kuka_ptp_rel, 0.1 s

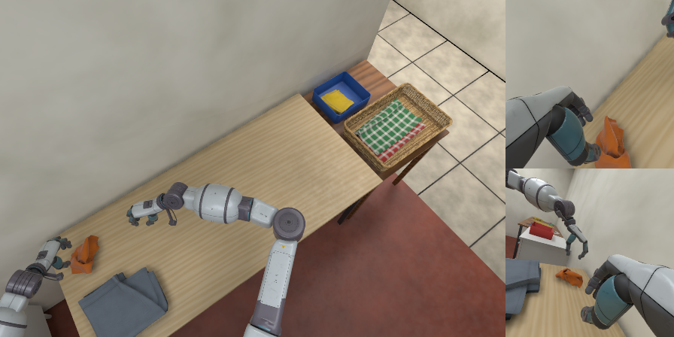R joints 123 55 -93 99 122 -36 -26, 784 -119 204, 5 38 -92, 53 77 35, 27, tips 21 34 153, 29 82 155, 6 82 155. L joints 131 53 -102 99 72 -48 35, 852 217 174, 9 -3 -100, -94 34 -9, 49, tips 21 -23 153, 30 -93 154, 6 -93 154. Torso joints 374. Base. Camera 182 -344 1500, 38 -21 -90, -55 -83 -4

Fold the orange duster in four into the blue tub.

R: PTP_REL {A1 -0.05, A2 0.02, A3 0.04, A4 -0.05, A5 0.07, A6 -0.03, A7 -0.10}
L: PTP_REL {A1 0.00, A2 -0.06, A3 -0.01, A4 -0.03, A5 -0.02, A6 -0.02, A7 0.03}
L: GRIP(49.7)
SET_base({forward 1.1, left 11.2, turn_left 0.02})
